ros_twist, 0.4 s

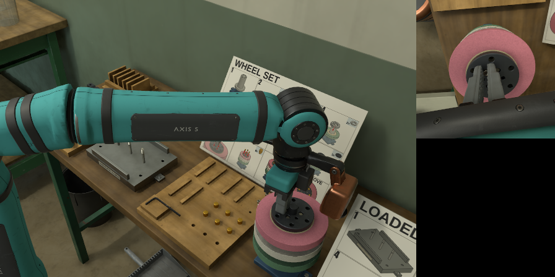R 372 -496 1010, 0 0 -100, 99 -14 0, 8. Base. Camera -211 -608 1644, 70 34 -62, 44 -90 0

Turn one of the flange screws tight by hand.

twist: {linear: {x: 0.001, y: 0.001, z: 0.000}, angular: {x: 0.00, y: 0.00, z: 0.00}}
gripper: {position: 0.000}
cmd_vel: {linear: {x: 0.000, y: 0.000}, angular: {z: 0.000}}
